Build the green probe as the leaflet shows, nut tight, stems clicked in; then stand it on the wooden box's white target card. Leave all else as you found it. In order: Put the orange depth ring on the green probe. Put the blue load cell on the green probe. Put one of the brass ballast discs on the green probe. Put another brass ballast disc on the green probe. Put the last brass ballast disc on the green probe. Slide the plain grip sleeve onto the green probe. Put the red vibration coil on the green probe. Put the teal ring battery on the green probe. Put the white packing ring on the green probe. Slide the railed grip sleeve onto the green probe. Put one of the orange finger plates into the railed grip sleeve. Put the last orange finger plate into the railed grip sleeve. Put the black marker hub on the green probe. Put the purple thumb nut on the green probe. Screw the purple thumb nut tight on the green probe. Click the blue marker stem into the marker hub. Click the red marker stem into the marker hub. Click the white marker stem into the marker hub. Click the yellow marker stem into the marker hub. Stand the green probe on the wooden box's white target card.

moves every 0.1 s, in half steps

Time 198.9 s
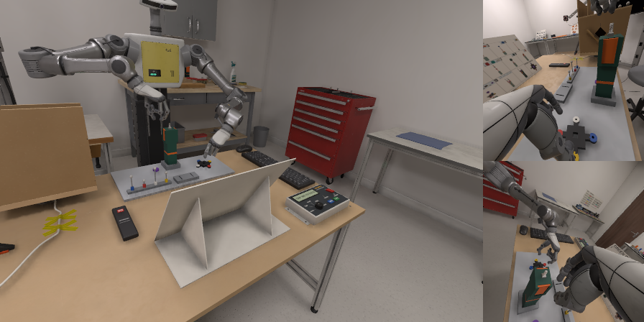C525 R416574501504599512600496496019t516533634i525568635m507567635r489543571e301530503 L470623523460591510523500597036t514485626i516414627m507453580r489456571e500568630

R468504475506538500500
R470504473506538500500
R468504472506538500500
R470504473506538500500
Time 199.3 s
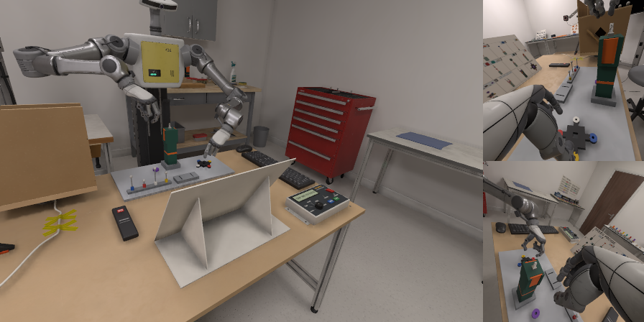C525 R409575495508599515595497469019t516533634i525568635m507567635r489543571e293530506 L470623523460591510523500597036t514485626i516414627m507453580r489456571e500568630

R468504475506538500500
R468504475506538498500
R467504473506538498500
R468504475504536499500
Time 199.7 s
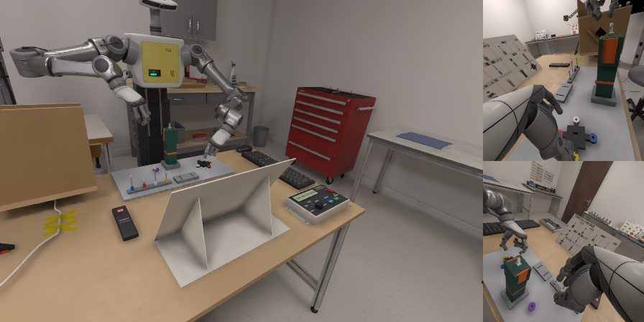C525 R403577489513598517583499444019t516533634i525568635m507567635r489543571e287531510 L470623523460591510523500597036t514485626i516414627m507453580r489456571e500568630

R471504475504536499500
R471504475504536499500
R472504479503534497500
R477502482503528497500
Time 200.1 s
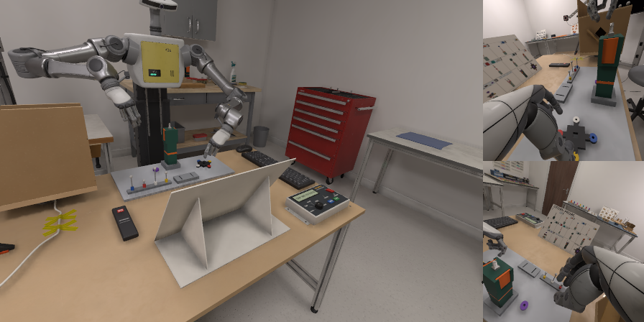C525 R397578483519597516567500425019t516533634i525568635m507567635r489543571e283533512 L470623523460591510523500597036t514485626i516414627m507453580r489456571e500568630

R484502490502518499500
hold
hold
R503498503500500500500
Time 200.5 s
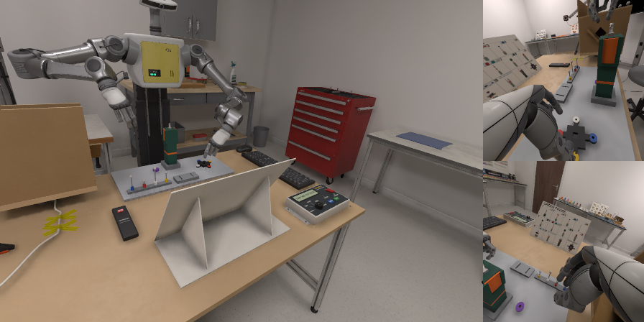C525 R395578481521597516560500420019t516533634i525568635m507567635r489543571e282533513 L470623523460591510523500597036t514485626i516414627m507453580r489456571e500568630

hold
L495506504
L488520505
L482534507
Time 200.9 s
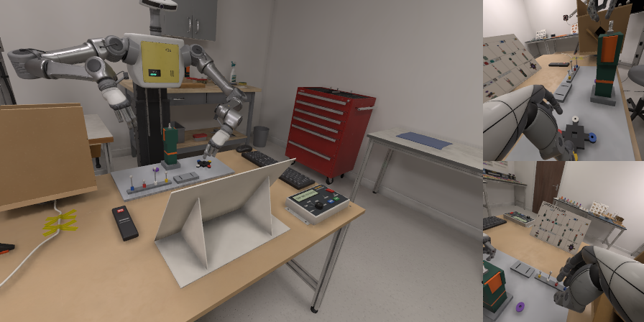C525 R395578482521597516560500420019t516533634i525568635m507567635r489543571e282534513 L469625523460591510523500597036t514485626i516414627m507453580r489456571e499569630

L480536507
L482536507
L490532506
L494530505
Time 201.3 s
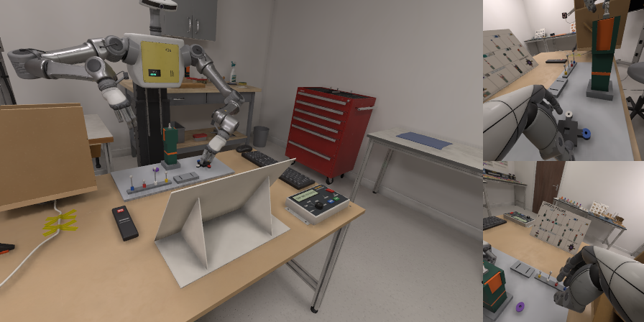C525 R395578481521597516560500420019t516533634i525568635m507567635r489543571e282534513 L465632524460591510523500597036t514485626i516414627m507453580r489456571e496573630

L497526503
L500520503
hold
L500502503
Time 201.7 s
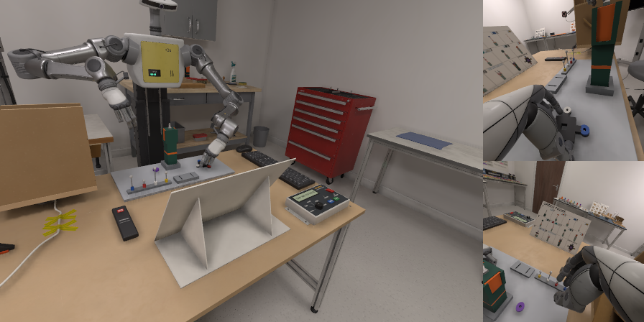C525 R395578482521597516560500420019t516533634i525568635m507567635r489543571e282534513 L465636524460591510523500597035t514485625i516414627m507453580r489456571e495574630

hold
hold
Lt501496497i500504497
Lt501494497i500505497
Li500505497
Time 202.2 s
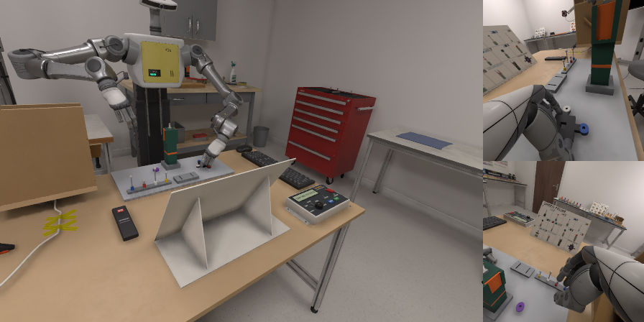C525 R395578481521597516560500420019t516533634i525568635m507567635r489543571e282534513 L465637524461591510523499597031t514482623i516417624m507453580r489456571e495574630

R500496503 Lt499500502i500501500
Lt500497502i501505500m500500498r500500498
Lt500492501i501509499m500500496r500500497
L500492503t500490499i501510498r500500497
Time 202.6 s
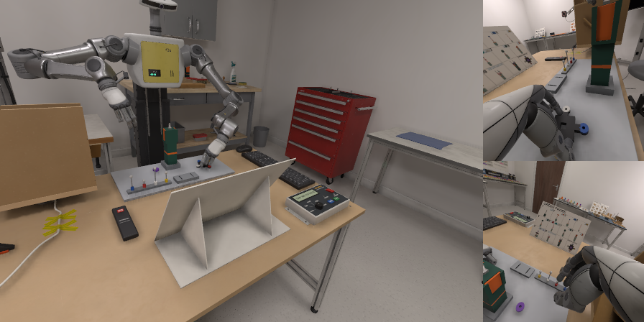C525 R395578482521597516560500420019t516533634i525568635m507567635r489543571e282533513 L465637524461591510523500597029t514481625i517419624m507453577r489456569e495574630

L500482503t500490498m500500497r500500497
L497466503497498500500t500490498m500500497r500500497
L495450504497496500500t500491498m500500497r500500497
L485434504500488500500t500491498m500500497r500500497
